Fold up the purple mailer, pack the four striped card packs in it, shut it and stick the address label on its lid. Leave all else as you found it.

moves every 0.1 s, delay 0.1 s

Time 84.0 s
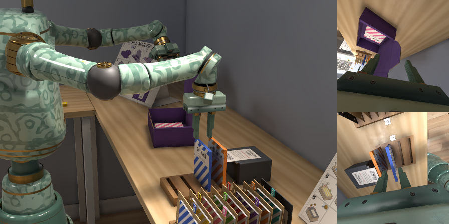C518 R524618555500600500405500470030e459567525 L505609720537574443584500554070e413578751

hold
hold
hold
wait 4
R499511500
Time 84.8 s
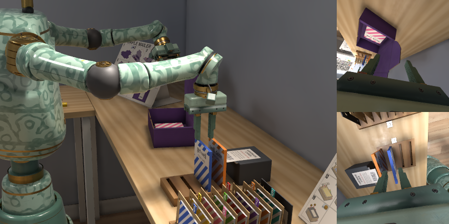C518 R524618555499600500405499469030e459567525 L505609720537574443584500554070e413578751

R499523500
R500527500
R500524500500500499489
R499517500
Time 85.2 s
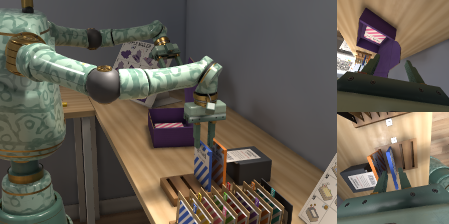C518 R524627555499600500405499469030e459572525 L505609720537574443584500554070e413578751

R499509500500500500487
hold
R500500500
R500489500
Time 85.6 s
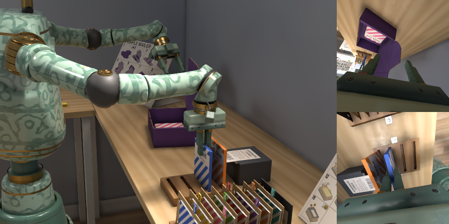C518 R524630555500600500405500469009e459573525 L505609720537574443584499554070e413578751

R500475500500500499497
R499461500500500499507
R499453501
R497453508501504501500
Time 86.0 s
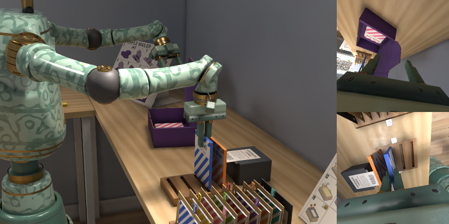C518 R524618555500600500405500469009e459567525 L505609720537574443584500554070e413578751

R495460519502509503500
R491476537503517505500
R487493552505525507500
R486501559506528508500
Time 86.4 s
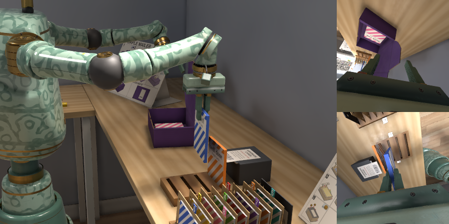C518 R521605567496600504401496488009e463560530 L505609720537574443584500554070e413578751

R486503560507528508500
R485503560507529507500
R485503560507529507500
R486502560507529508500
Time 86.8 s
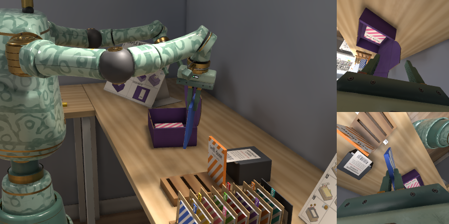C518 R515606592489598516406485530009e467560538 L505609720537574443584500554070e413578751

R487503560507528508500e510497522
R487503560507528507500
R487503560507529507500
R488502558506528507500
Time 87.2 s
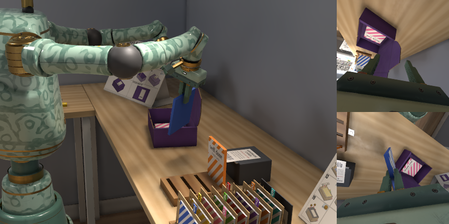C518 R509608618489595530429471564009e471559547 L505609720537574443584500554070e413577751

R488502555506526506500
R491502545506521505500
R494501531504515504500
R497500516502508502500
